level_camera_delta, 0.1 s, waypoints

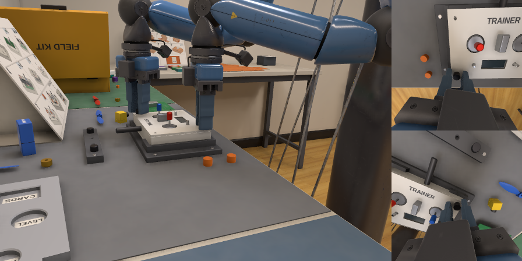R -135 176 731, 0 100 0, -85 0 53, 22. L 22 177 626, 0 100 0, -17 0 98, 23. Base. Camera 238, 1 30 95, 100 -3 0

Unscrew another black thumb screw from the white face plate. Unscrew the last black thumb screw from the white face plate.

R500500500500554500500 L500499500500554500500 B500500500
